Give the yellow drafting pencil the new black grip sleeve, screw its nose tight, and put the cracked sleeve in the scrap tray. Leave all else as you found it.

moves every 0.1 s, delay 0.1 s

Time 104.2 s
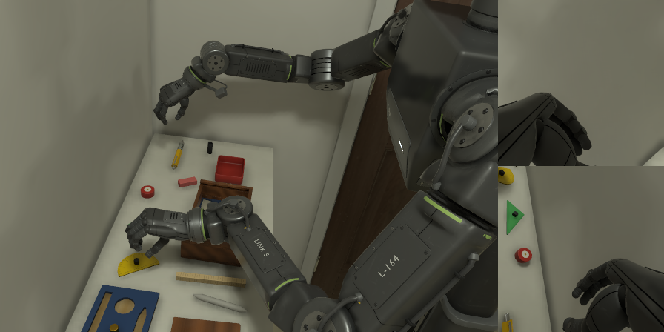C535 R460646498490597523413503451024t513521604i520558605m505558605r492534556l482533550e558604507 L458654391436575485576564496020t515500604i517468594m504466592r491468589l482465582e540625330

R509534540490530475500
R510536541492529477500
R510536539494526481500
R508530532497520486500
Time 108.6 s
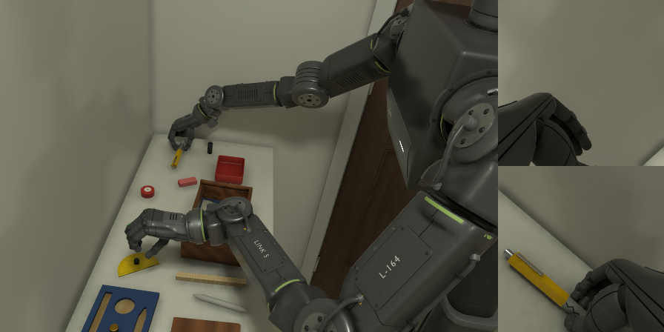C535 R463684523495600495400495504014t513525605i520552605m505551605r492534556l482533550e548609495 L458654391436575486576564496020t515500604i517468594m504466592r491468589l482465582e540624330

Rt501513496i499495498m500494498r500500497l500500498
Rt502519493i499492497m500491496l501500498
Rt502517494l501500498
R502497499r500500498l501501498
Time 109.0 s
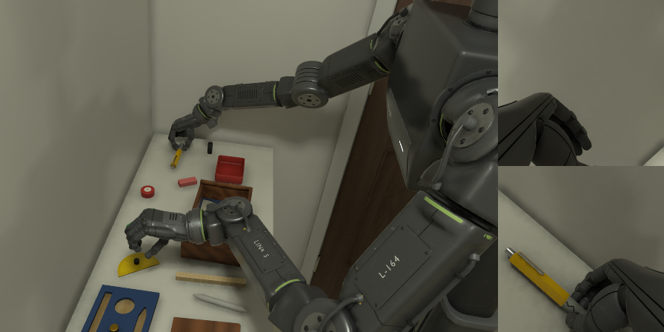C535 R463684523495600495400495504010t513528604i520551605m506550605r492534553l482533549e548610495 L458654391436575486576564496020t515500604i517468594m504466592r491468589l482465582e540625330

R503489499t501515495i499492498r500500498
R505479498r500500498l500500498
R507466492500499501500r500500498l500500498
R507458482499499501500
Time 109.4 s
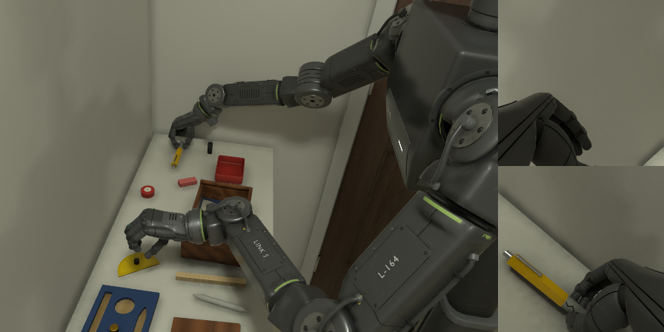C535 R464681523495600495400495504010t513528604i520550605m506550605r492534551l482534547e552610497 L458654391436575485576564496020t515500604i517468594m504466592r491468589l482465582e540625330

R505461465498498501500r500500498l500500498
R501470450498497501500
R498477440498496502500
R497480437497495502500r500501499l500501499
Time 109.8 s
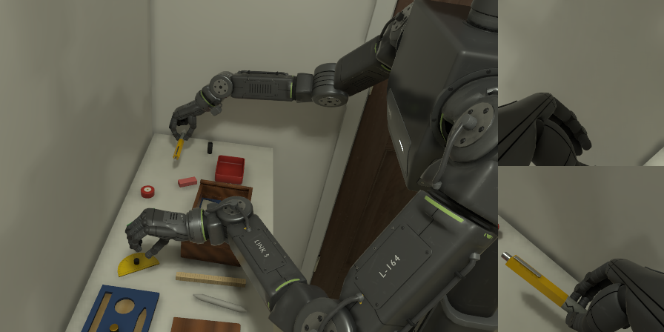C535 R465669513494600494400494502010t513528604i520550605m506550605r492534549l482534544e562612502 L458654391436575485576564496020t515500604i517468594m504466592r491468589l482465582e540625330

R497481437497495502500
R497481437497495501500
R497481437497495501500
R496481436497495502500r499501499l500501499
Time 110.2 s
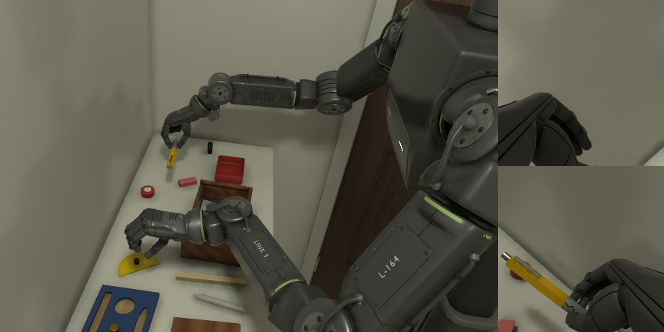C535 R463662490492599491400492497010t513528604i520550605m506550605r492534548l482535544e564616498 L458654391436575485576564496020t515500604i517468594m504466592r491468589l482465582e540625330

R496482437497496502500
R497482437497496502500
R497481437497496501500
R497481437497495502500
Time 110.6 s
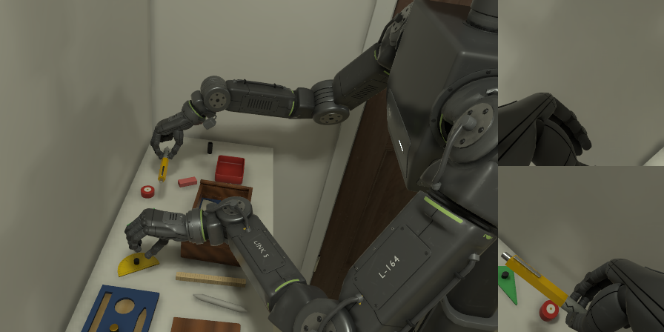C535 R460656468491599487401489492010t513528604i520550605m506550605r491535547l482536543e561619491 L458654391436575485576564496020t515500604i517468594m504466592r491468589l482465582e540625330

R497481437498495502500
R497482438498495502500
R499484441498496501500
R501486445498497501500
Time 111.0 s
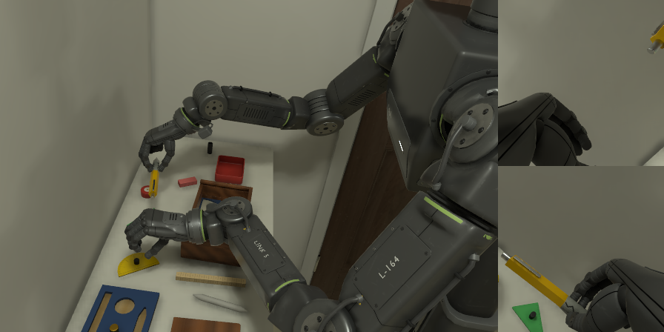C535 R458649445489598484402487486010t513528604i520550605m506550605r491535547l481536543e555622481 L458654391436575485576564496020t515500604i517468594m504466592r491468589l482465582e540625330

R504491456
R505495468t502516495r500501499
R504498483
R503499493
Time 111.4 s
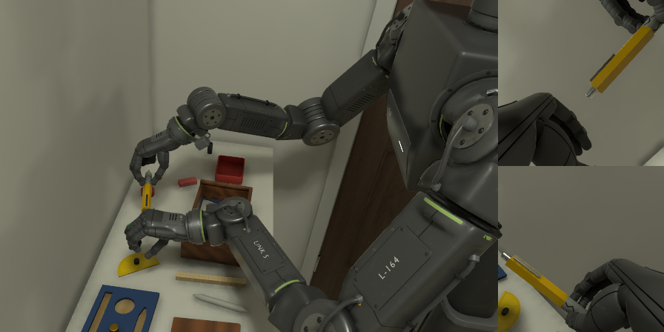C535 R458646429489598483402486484010t513528604i520550605m506550605r491535547l481536543e551623473 L458654391436575486576564496020t515500604i517468594m504466592r491468589l482465582e540625330

hold
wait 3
Rt502515495
R502498500
hold
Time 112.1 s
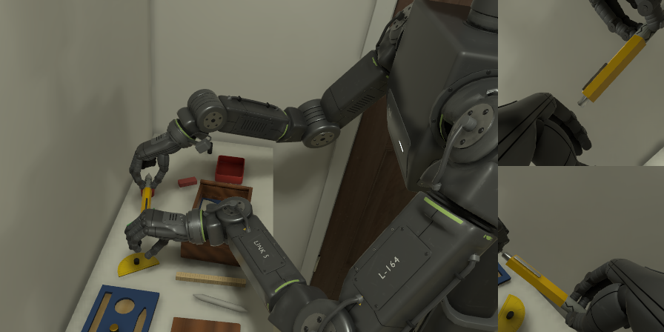C535 R458646427489598482402486484010t513528604i520550605m506550605r491536547l481536543e551624472 L458654391436575486576564496020t515500604i517468594m504466592r491468589l482465582e540625330

hold
hold
R502499492500499500500
R503498483500498500500
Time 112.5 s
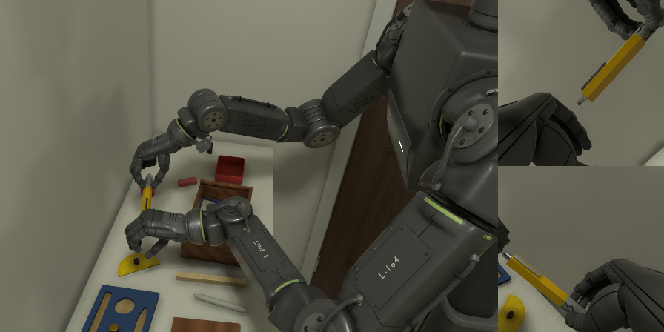C535 R458645427489598482402486484010t514528604i520550605m506550605r491536547l481536543e551624472 L458654391436575486576564496020t515500604i517468594m504466592r491468589l482465582e540625330

R504498474e493497493
R506498470e490495495
R507498468500499500500e489494496
R508497468e488494496
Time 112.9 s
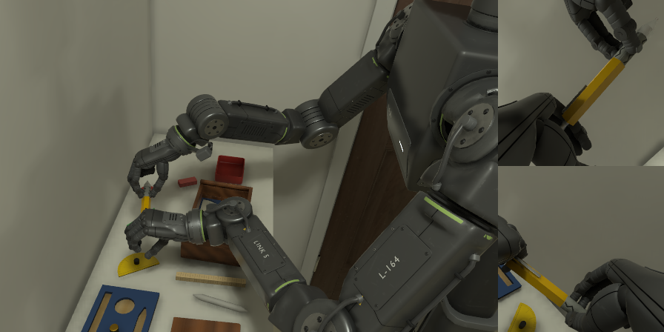C535 R459645418489598483403486482010t514528604i520550605m506550605r491536547l481536543e549623469 L458654391436575486576564496020t515500604i517468594m504466592r491468589l482465582e540624330

R509496469e488494495
R510495471e488493496
R511494476e489493500
R510493483e490492503
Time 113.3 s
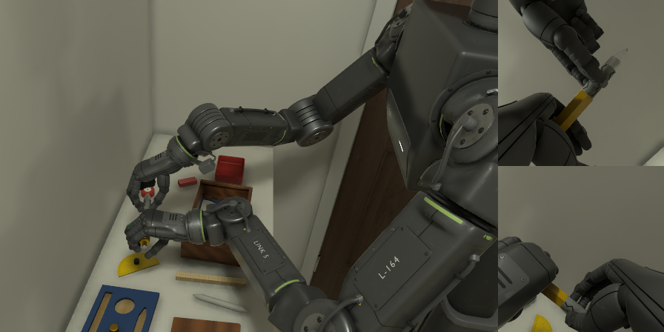C535 R462644407489598483403486482010t514528604i520550605m506550605r491536547l481536543e545621468 L458654391436575486576564496020t515500604i517468594m504466592r491468589l482465582e540624330

R508495491e494494504
Re497497502
hold
hold
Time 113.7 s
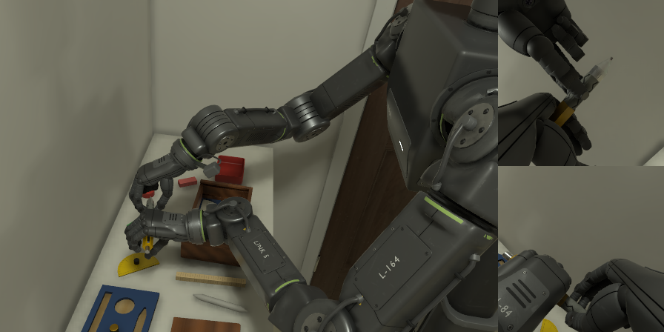C535 R464643403489598482403486482010t514528604i520550605m506550605r491536547l481536543e543619469 L458654391436575486576564496020t515500604i517468594m504466592r491468589l482465582e540624330

hold
R501499500 Li500503495m501504493r501505492l502504494
Li499505494m501510488r501510488l504510490
Li499505493m500510487r501510487l504509490
Li499504493m500507487r501508487l504508489
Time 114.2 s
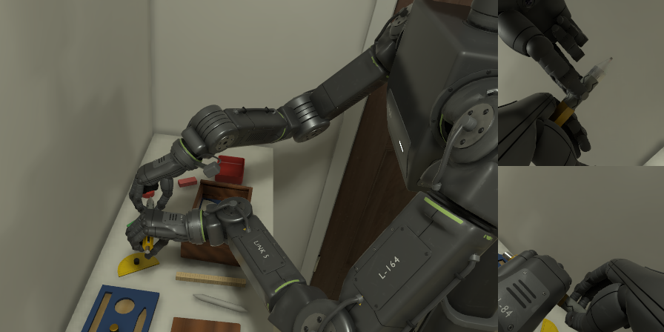C535 R464643403489598482403486482010t514528604i520550605m506550605r491536547l481536543e543619469 L458654391436575486576564496015t515500604i516472589m505473584r492474581l484471576e540624330

Lm500503491r501504490l503504491
Li500501495m500501493r500502492l503502492
Li500501495m500499494r500500494l502501494
Li500501495m500499494r499499495l502500494
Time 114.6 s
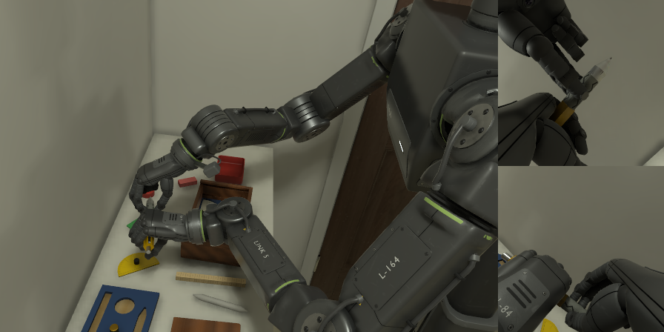C535 R464643403489598482403486482010t514528604i520550605m506550605r491536547l481536543e543619469 L458654391436575486576564496012t515501604i516475582m505477572r494481568l485477565e540624330

Li500500495m500498495r499498495l502500495
Li500500495m500498495r499498495l501499495
Li500500495m500498495r500498495l501499495
Li500500495m500498495r500498495l501498495
Rt502514495m499493497 Li500499495m500497495r499497496l501498496
Li500499495m500497496r499497496l501498496
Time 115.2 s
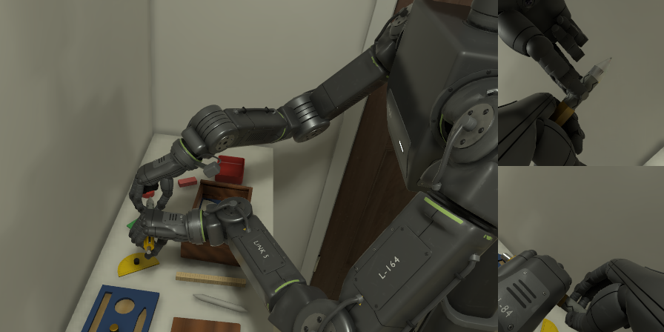C535 R464643403489598482403486482010t513528604i520550605m506550605r491536547l481536543e543619469 L458654391436575486576564496013t515500604i516475573m505474563r493478560l484476556e540624330

Li500499495m500497496r499497496l500498496
L501499501i500499495m500497496r499497496l500498496
Rt502516495i498492497 Li500498495m500496496r499497496l500498496
Li500498495r499496497l500497496
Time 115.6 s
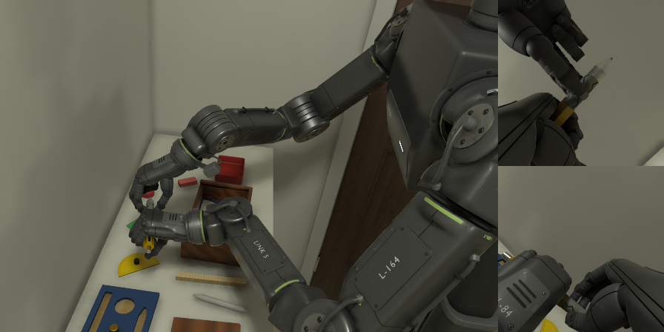C535 R464643403489598482403486482010t514528604i520550605m506550605r491536547l481536543e543619469 L458654391436575486576564496015t515500604i516474566m505470557r493474554l484473552e540624330

Li500498496m500497498r499496497l501497496
Li501497496m500497498r499496497l501497496
Li501497496m500496497l501497497
Rt502514495i499493497 Li501497496l500497497
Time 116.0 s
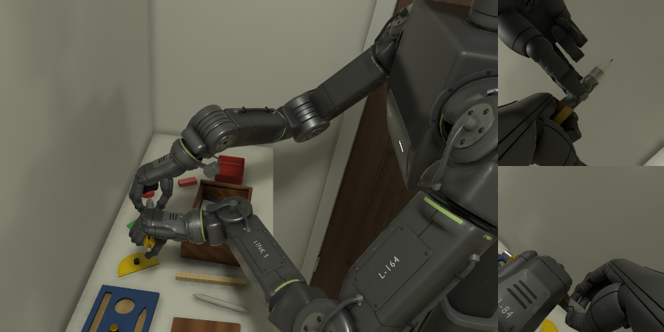C535 R464642403489598482403486482010t513528604i520550605m506550605r491536547l481536543e543619469 L458654391436575486576564496019t515500604i516471561m505467554r492470551l483471548e540624330

R501499500499500500500t501507498i500496499m499496499 Li500497496m500497498r500497498l499497497
R501500500498500500500t501500500i500500501m500499500 Li500497496r500496497
R501500502495500499500t500499500i500501500m500501500 Li500497497m500499499l498497497
R501501504490500498500t500499500i499501500m500502500 Li500497497m500500499r499496498
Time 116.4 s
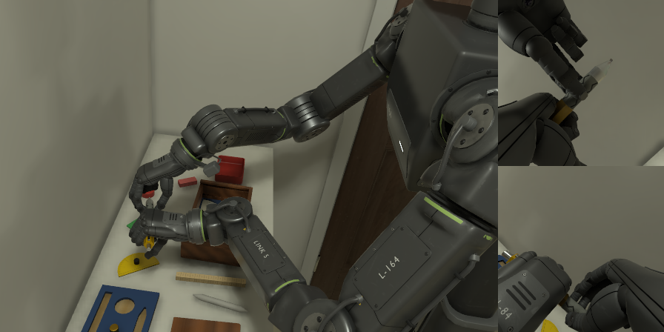C535 R464642403490598481403486482011t513527604i520551605m505551605r491536547l481536543e543619469 L458654391436575486576564496021t515500604i517467556m505465553r492469549l482469546e540624330

R501502506483499496500t500498499i500502499m500502499 L501499501
R501502508476498495500t500497500i500503500m500503500 L502499501501501500500
R501501509471498494500t500494500i500507500m500506500r500499503l501498502 L502499501503502499500t494499500i501500500m500501501r500500502l502498499
R501499510468499494500m500506500l500499502 L502499501506504499500m500501502
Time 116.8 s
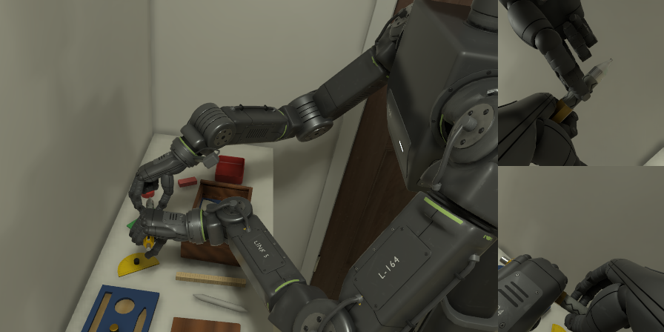C535 R464643404493593464402486483016t513525604i520553605m505553605r491536547l481536543e546620472 L458654391436575486576564496022t515500604i517465553m504466553r492468548l481469546e540624330

R501498509467501493500i500504500r500498506l500499504 L502499501508505499500m500501502r500500503l503497498
R502497509467502489500m500502500r500499503l500499502 L502499501510506499500l501496497
R502497508468504481500l501498503 L502500500511507499500i500499499m500500499r500498500
R502496507470505471500r500500502l501499503 L502500501512508498500r499498498l499497497
